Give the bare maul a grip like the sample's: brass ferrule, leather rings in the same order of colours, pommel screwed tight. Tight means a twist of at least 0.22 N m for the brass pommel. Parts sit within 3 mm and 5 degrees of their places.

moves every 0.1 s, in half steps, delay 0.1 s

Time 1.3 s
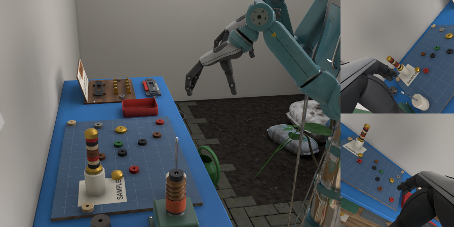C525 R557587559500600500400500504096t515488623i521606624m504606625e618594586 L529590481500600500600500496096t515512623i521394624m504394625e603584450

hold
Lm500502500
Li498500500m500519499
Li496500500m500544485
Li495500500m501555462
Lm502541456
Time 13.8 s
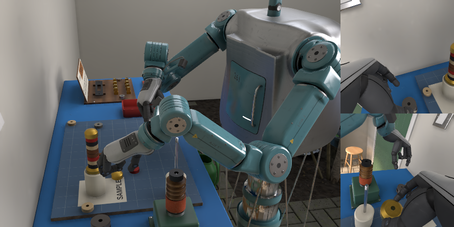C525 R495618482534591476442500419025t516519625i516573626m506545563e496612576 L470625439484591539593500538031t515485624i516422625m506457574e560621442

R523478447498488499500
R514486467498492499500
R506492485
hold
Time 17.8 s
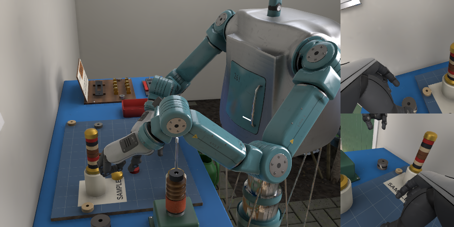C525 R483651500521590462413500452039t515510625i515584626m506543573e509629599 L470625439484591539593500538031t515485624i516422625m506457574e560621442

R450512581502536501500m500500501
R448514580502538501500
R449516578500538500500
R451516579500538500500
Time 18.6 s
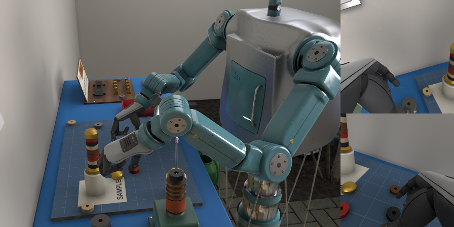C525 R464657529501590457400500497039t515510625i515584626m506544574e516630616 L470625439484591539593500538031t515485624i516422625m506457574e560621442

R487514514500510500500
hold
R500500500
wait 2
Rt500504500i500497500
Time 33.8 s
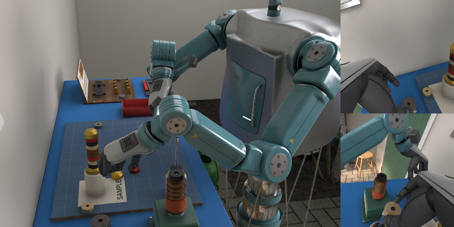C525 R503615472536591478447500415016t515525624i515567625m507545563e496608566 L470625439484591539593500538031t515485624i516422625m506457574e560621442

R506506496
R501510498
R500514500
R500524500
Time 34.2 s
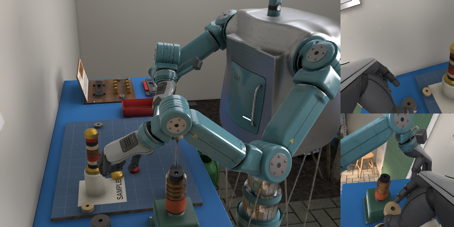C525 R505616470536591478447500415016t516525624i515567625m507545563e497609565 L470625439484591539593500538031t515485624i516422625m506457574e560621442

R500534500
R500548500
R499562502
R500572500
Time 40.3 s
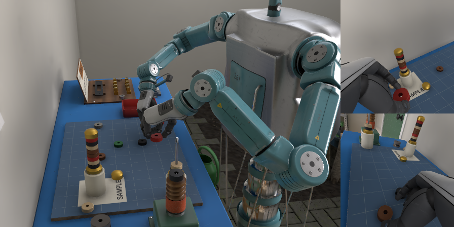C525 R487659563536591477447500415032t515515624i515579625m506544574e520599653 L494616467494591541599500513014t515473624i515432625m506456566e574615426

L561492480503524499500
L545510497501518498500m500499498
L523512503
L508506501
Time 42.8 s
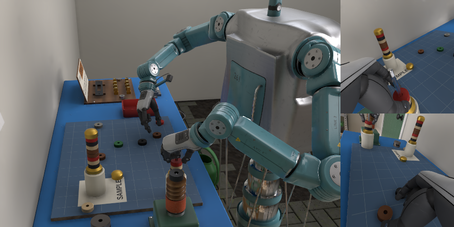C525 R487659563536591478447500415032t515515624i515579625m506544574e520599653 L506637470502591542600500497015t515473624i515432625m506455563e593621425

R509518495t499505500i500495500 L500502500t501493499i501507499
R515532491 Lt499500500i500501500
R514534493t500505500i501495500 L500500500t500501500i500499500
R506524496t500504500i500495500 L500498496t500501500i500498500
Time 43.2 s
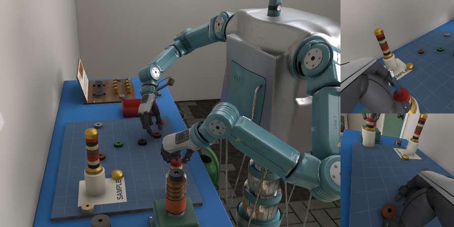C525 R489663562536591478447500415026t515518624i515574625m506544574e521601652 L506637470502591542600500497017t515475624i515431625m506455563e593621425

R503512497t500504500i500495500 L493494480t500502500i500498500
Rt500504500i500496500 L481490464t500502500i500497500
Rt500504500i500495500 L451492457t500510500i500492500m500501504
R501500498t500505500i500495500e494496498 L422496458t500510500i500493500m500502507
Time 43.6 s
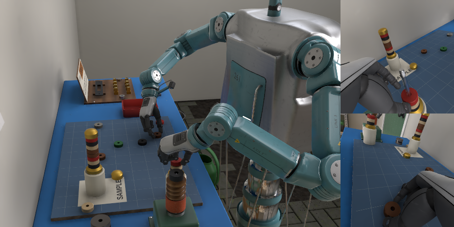C525 R490665561536591478447500415020t515522625i515569625m507544574e521603652 L503636465502591542600499497021t515477624i515428625m506455563e592620424

R500486485t500505500i500495500e491498496 L404506465t500507500m500501508
R503468467t500504499i500497499e486504487 L399516467499500502500t500502500m500500506
R508452440t501509498i501492498m500500498 L404526459m500499504
R510442421m500500497 L417532445m500499503
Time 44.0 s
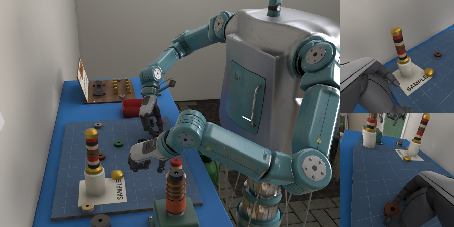C525 R490661557536591478447500415017t515523625i515567625m507544574e519603651 L484638457502590543600499497031t515485624i515422625m506457572e577618427

R510440411t500506499i501494499m500500497 L438534432m500500502
R510438406t500508498i501492498m500500497 L455532426
R513440403498500499500t500509498i501490498m500500497 L470522437
R514442402t500508498i501492498m500500497 L480514455
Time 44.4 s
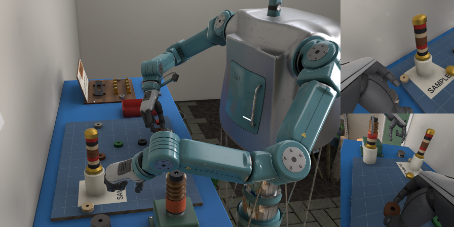C525 R493647535536591478447500415016t515524624i515567625m507544570e510612636 L471645442502590543600500497031t515485624i515422625m506457574e564613430

R511444403t500506499i501494499m500500497 L491508476
R511444403m500500497
R512444401i501494498m500500497 L501500498
R514444402m500500497
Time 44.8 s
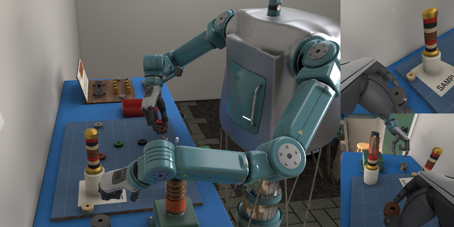C525 R495637518536590477447500415017t515524624i515567626m507544566e503617620 L470646439501591542600500497031t515485624i515422625m506457574e563612431

R512446401
R512448401
R512448401
R514450402
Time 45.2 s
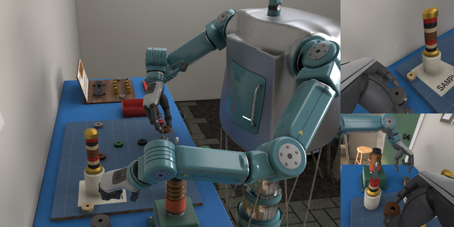C525 R498626497536590478447500415017t515524624i515567625m507544564e496615597 L470646439501591542600500497031t515485624i515422625m506457574e563612430

R512452405
R511458413t501508498i501492498m500501499
R508468431t501510498i501491498
R507478453t501511498i501489498
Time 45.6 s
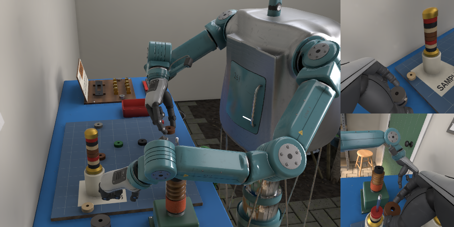C525 R500616476536591478447500415017t515524624i515567625m507545563e494607573 L470646439501591542600500497031t515485624i515422625m506457574e563612430

R504490476t501509498i501491498
Rt501506499i501494499
hold
R499500502t500506499
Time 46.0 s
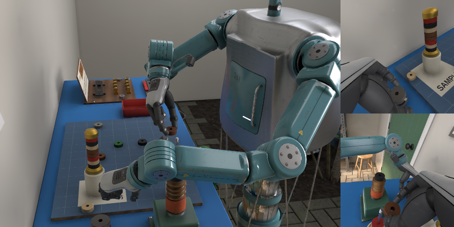C525 R501614473536590477447500415017t516524624i515567625m507545563e494606569 L470646439501591542600500497031t515485624i515422625m506457574e563612430

hold
R506500496
R516502487
R520502483502500501500
R520504485
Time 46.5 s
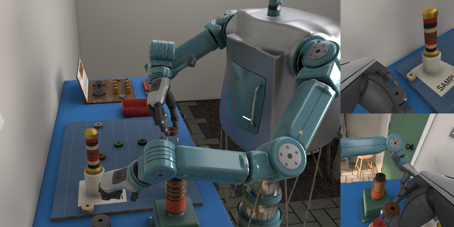C525 R502615472536590477447499415017t515524624i515567625m507545563e494606569 L470646439501591542600500497031t515485624i515422625m506457574e563612430

R513504490
R506506496
R500510500
R500516500
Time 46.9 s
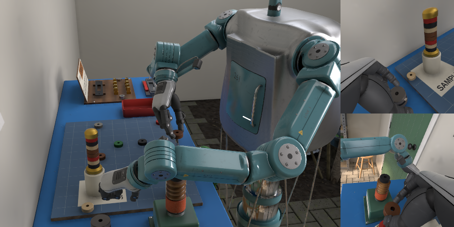C525 R505615470536591478447500415017t515524624i515567625m507545563e496606566 L470646439501591542600500497031t515485624i515422625m506457574e563612430

R500526500
R500538500
R500552500
R500564500
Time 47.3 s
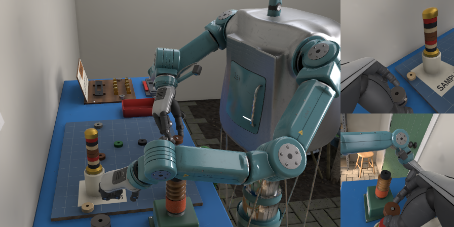C525 R505622470536591478447500415017t515524624i515567625m507545563e497611568 L470646439501591542600500497031t515485624i515422625m506457574e563612430

R500564500
R499548502
R500528500
R500512500
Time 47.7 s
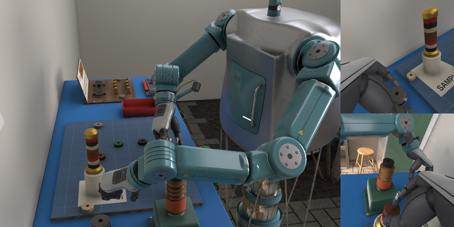C525 R505633470536591478447500415017t515524624i515567625m507545563e500615570 L470646439501591542600500497031t515485624i515422625m506457574e563612430

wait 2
R500502500t500503499i500497499
Rt500499500i500499500
R500500500i500501500
R497498503t500499500i500502500
R483502514500506500500t500498500i500503500e493498517
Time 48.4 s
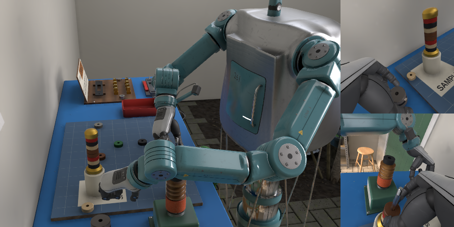C525 R505634470536591478447500415019t515522624i515568625m507545563e500616571 L470646439501591542600500497031t515485624i515422625m506457574e563612430

R466510529500516500500t500497500i500503500e492504534
R447518547500526500500t500492500i500509500m500499504
R436522562500532500500t500494500m500498507
R428526571500536500500i500506500m500498507
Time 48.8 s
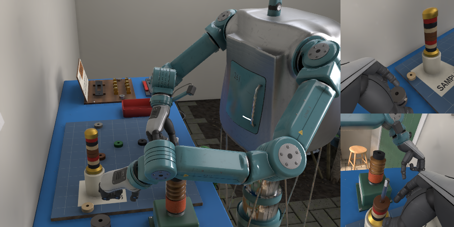C525 R499636475533591474439500421025t515519624i515573625m507545564e499617577 L470646439501591542600500497031t515485624i515422625m506457574e563612430

R425526572500538500500m500500506
R425528572500538500500m499501504
R425526572500536500500m499501503
R425528572500536500500
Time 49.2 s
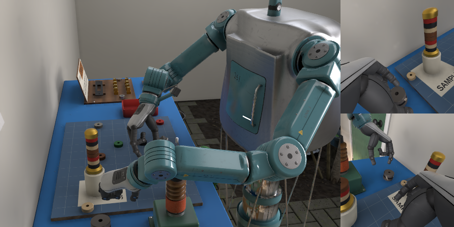C525 R483641490525591466420500440031t515515624i515578625m506543572e500621591 L470646439501591542600500497031t515485624i515422625m506457574e563612430

R425528572500538500500m500500501e508506553
R427530573500538500500
R426530571500538500500
R426532571502538501500
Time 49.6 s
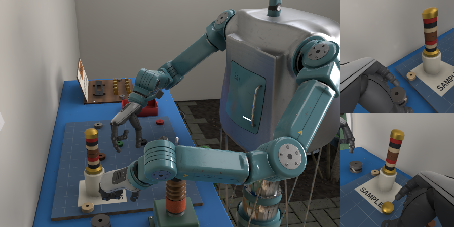C525 R467647505516590460407500463031t515515624i515578625m506544574e502622602 L470646439501591542600500497031t515485624i515422625m506457574e563612430

R427532569502538501500
R431534564500536500500
R437534556500532500500
R452530540502526501500
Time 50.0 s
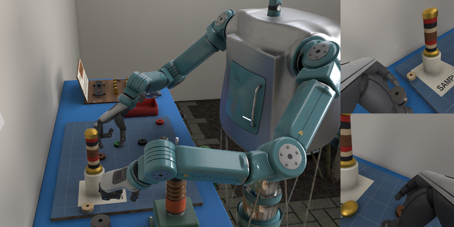C525 R452654519505590458401500489031t515515624i515578625m506544574e505624608 L470646439501591542600500497031t515485624i515422625m506457574e563612430

R467526525502518501500e502500501
R483516510
hold
hold
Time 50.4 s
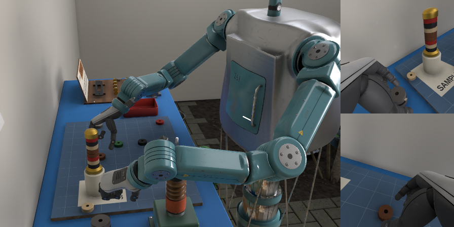C525 R444659525499591458400500503031t515515624i515578625m506544574e505624609 L470646439501591542600500497031t515485624i515422625m506457574e563612430

hold
hold
R500516489500502500500t500503500i500497500
R501532483t500505500i500495500
R501534483t500505500i500495500
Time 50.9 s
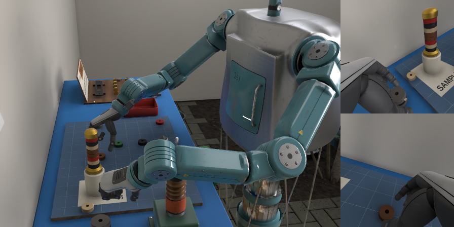C525 R444661524499591458400500503029t515516624i515577625m506544574e505625608 L470646439501591542600500497031t515485624i515422625m506457574e563612430

R499522491t500504500i500495500
R499512497t500504500i500495500
R500504500t500504500i500495500
Rt500504500i500495500
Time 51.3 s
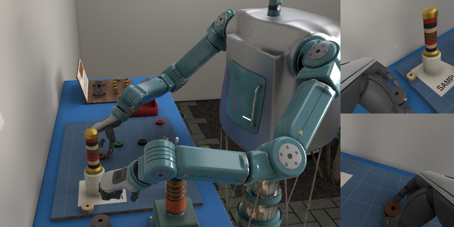C525 R444665522499591458400500503021t515521624i515571625m506544574e507626605 L470646439501591542600500497031t515485624i515422625m506457574e563612430

R503498499t500504500i500495500
R511484489500492500500t500505500i500495500
R525466478499484502500t500503499i500497499
R540448463499474502500t500508498i501491498m500500498
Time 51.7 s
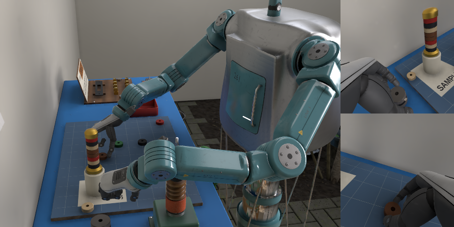C525 R445663521500591458400500500017t515524625i515568626m506544574e506626605 L470646439501591542600500497031t515485624i515422625m506457574e563612430

R554440451500468500500t501514496i502486495m500500497
R564436442501464498500t501515496i502485495m500500497
R568438438501462498500t501516496i502484495m500500497e476480481
R569438436498462499500i502485496m500500497e474478474
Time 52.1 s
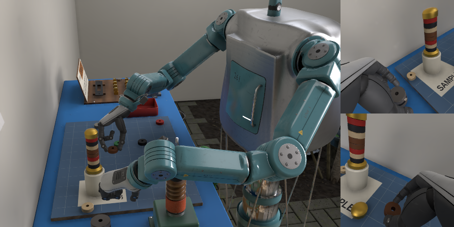C525 R459649509511591460403500474015t515525624i516566625m506544570e502622603 L470646439501591542600500497031t515485624i515422625m506457574e563612430

R569438436498462499500m500500497
R571438437500462500500m500500497
R571440435500462500500
R571440437501462498500m500500497
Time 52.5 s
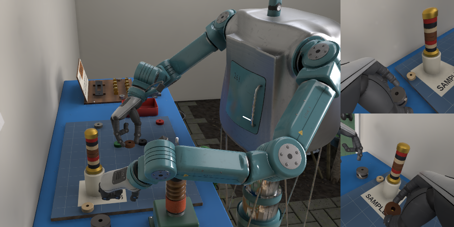C525 R472638497520591463412499452016t515525624i516566625m506544567e499619597 L470646439501591542600500497031t515485624i515422625m506457574e563612430

R571440437501462498500
R571440435498462499500m500500497
R569442436498462499500
R565442441500464500500
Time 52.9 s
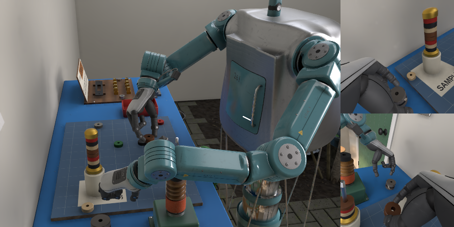C525 R487626484529591470429500430016t515525624i516566625m506544564e495614585 L470646439501591542600500497031t515485624i515422625m506457574e563612430

R560446447500468500500m500501499
R548456460500476500500
R533468473500482500500
R517484486
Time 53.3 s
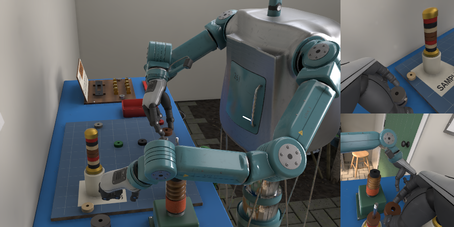C525 R499616475535591477445500417016t515525624i516566625m506545563e494607572 L470646439501591542600500497031t515485624i515422625m506457574e563612430

hold
R500500500
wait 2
R512502492499500497500
R522502483
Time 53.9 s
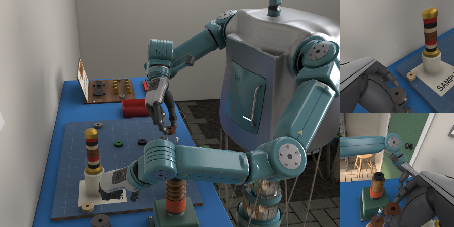C525 R500614473535591478447500415016t515525624i516566625m506545563e494606569 L470646439501591542600500497031t515485624i515422625m506457574e563612430

R526504481
R520504485
R510506491
R503508497
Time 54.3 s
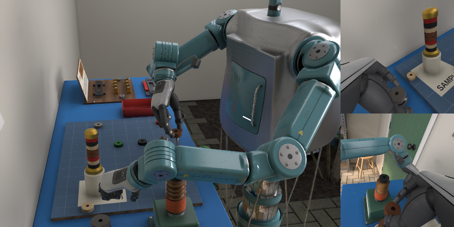C525 R505615470536590477447500415016t515525624i516566625m506545563e495606566 L470646439501591542600500497031t515485624i515422625m506457574e563612430

R500514500
R499518502
R499528502
R500538500e503512512
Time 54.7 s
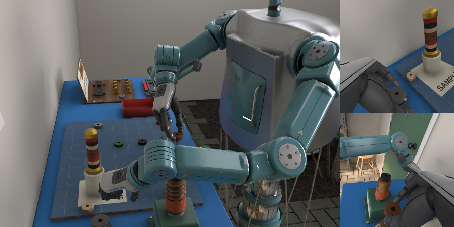C525 R505618470536590477447500415016t515525624i516566625m506545563e496609567 L470646439501591542600500497031t515485624i515422625m506457574e563612430

R500548500e505518513
R500554500
R500546500
R500532500
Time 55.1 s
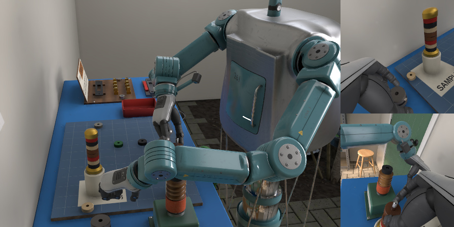C525 R505628470537590477447500415016t515525624i516566625m506545563e498613570 L470646439501591542600500497031t515485624i515422625m506457574e563612430

R500516500
hold
hold
R500500500t501512497i501489497 L489500506498494499500
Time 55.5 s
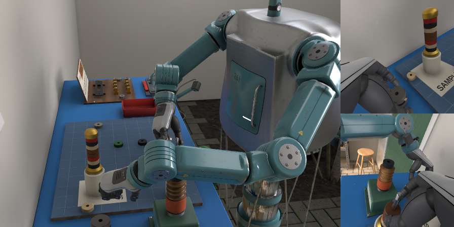C525 R505631470536590477447500415016t515525624i516566625m506545563e499614570 L470646439501591542600500497031t515485624i515422625m506457574e563612430

Rt500504499i500496499 L477500514494488499500
Rt500499500i500501500 L462504523491480501500
R497498503t500499500 L453510528489474500500
R486504518t500498500i500502500 L447516532487470499500
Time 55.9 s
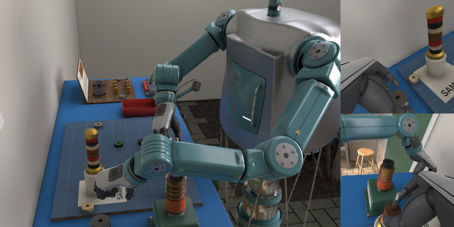C525 R505631470536590477447500415018t515524624i515567625m506545563e499614570 L466646441498592539600500505031t515485624i515422625m506457574e561612432

R472512536500502500500t500498500i500502500 L447520532486470498500
R457522560500504500500t500495500i500506500m500500502 L450528531486468498500
R449526578500506500500t500493500i500509500m500499506 L452532530486468496500
R449528594500506500500i500508500m500498507 L458536528488470497500
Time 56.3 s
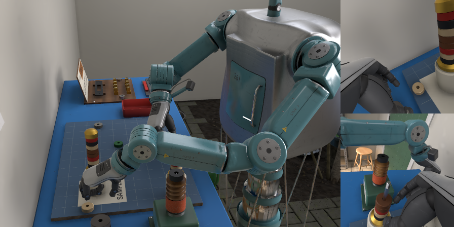C525 R499634479536590476445500416024t515520624i515572625m506545564e497616582 L454651448492596528596500529031t515485624i515422625m506457574e552613442

R453528600500506500500m500499507 L465536526489474495500
R457530601500506500500m500500506 L476532520491480496500
R459530600502506501500 L486522513493486497500
R463532602502506501500 L495514507496492500500
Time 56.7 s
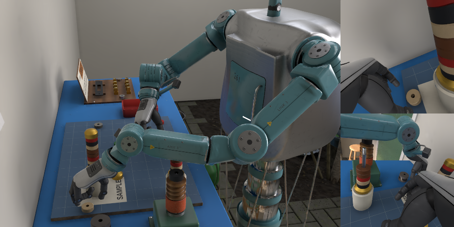C525 R490639497535590475442499419030t515515624i515578625m506543572e498618598 L447658452491597521590499544031t515485624i515422625m506457574e547613449

R465530602501506498500
R467532603501506498500e523480599 L500502500500500500500
R469532604500506500500
R470534605500506500500 L500498500
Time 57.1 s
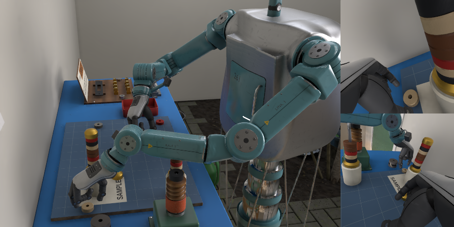C525 R482646518534590474438500421031t515515624i515578625m506543574e502616618 L447659453490598518588500547031t515485624i515422625m506457574e546613451

R473536604500506500500
R476538596500506500500
R480538587501506498500
R487534566
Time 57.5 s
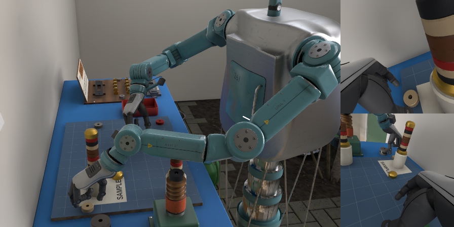C525 R477653539532590472435499424031t515515624i515578625m506543574e509611636 L447659453490598518588500547031t515485624i515422625m506457574e546613451

R494530543502502501500
R498518521
hold
hold
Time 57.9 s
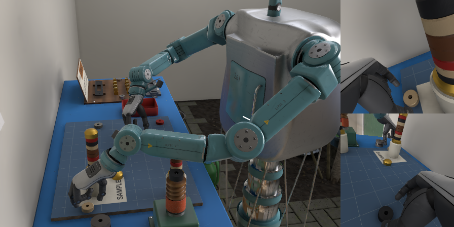C525 R475659549532591472433500425031t515515624i515578625m506543574e513608643 L447659453490598519588500547031t515485624i515422625m506457574e546613451

R500500500
hold
L498508504t500495500i500505500
L494524513
L493532517t500495500i500505500
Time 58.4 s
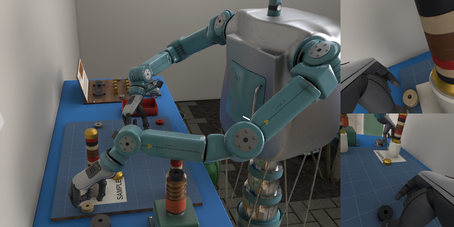C525 R475659550532591472433500425031t515515624i515578625m506543574e513608643 L446661454490598518588500547026t515482624i515425625m506457574e545613452

L495528511t500496500i500505500
L498516504t500496500i500505500
L500508500t500496500i500505500
Lt500496500i500505500
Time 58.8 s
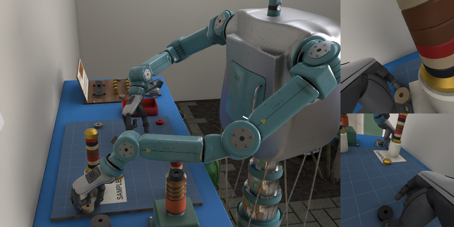C525 R475659550532591472433500425031t515515624i515578625m506543574e513608643 L446665455490598519588500547019t515478624i515431625m506457574e545613454

Lt500496500i500505500
L504490502500504500500t500499500i500501500
L513472501500510500500t501494498i501506498m500500499
L525450502500520500500t501488497i501512497m500500497
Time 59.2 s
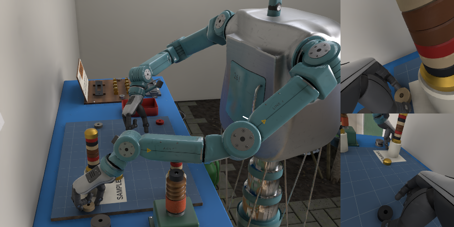C525 R475659550532591472433500425031t515515624i515578625m506543574e513608643 L446664455491598519589500545018t515477625i515432626m506457574e545613454

L537432505500528500500t501484496i502515495
L544420508500534500500m500500497
L551416509500538500500i502515496m500500497
L554416510501540498500t502484496m500500497
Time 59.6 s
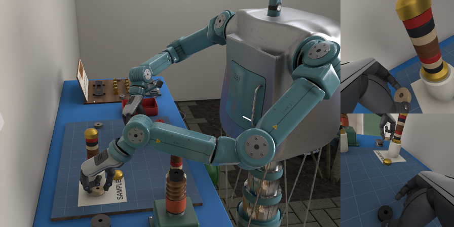C525 R475659550532591472433500425031t515515624i515578625m506543574e513608643 L454650457494598520596501526015t515476624i516434625m506457571e551614445

L559418510501540498500m500500497
L561420511501538498500
L567426511501538498500m500500497e526478455
L573432512503538499500
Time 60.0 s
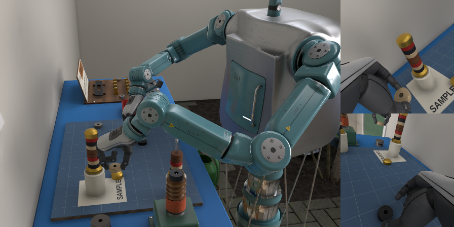C525 R475659550532591472433500425031t515515624i515578625m506543574e513608643 L468631459500598520600500496015t515475624i515434625m507456567e558610433

L580438512501540498500m500500497
L583444514501540498500
L587452515501538498500
L587462515501536498500m500499499
